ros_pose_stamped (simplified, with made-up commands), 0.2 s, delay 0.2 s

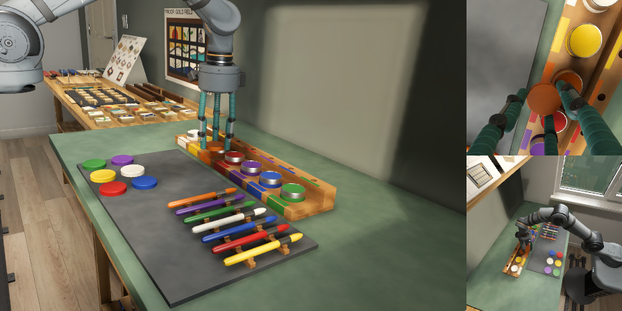R 657 26 869, -1 1 -100, 52 85 0, 54. Base. Camera 183 -732 1158, 54 77 -34, 83 -56 5
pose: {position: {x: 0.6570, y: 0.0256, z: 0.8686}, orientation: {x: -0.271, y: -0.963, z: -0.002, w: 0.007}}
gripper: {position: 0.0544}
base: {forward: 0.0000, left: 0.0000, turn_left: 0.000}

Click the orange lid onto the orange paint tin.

pose: {position: {x: 0.6900, y: 0.0538, z: 0.8688}, orientation: {x: -0.270, y: -0.963, z: -0.005, w: 0.001}}
gripper: {position: 0.0455}
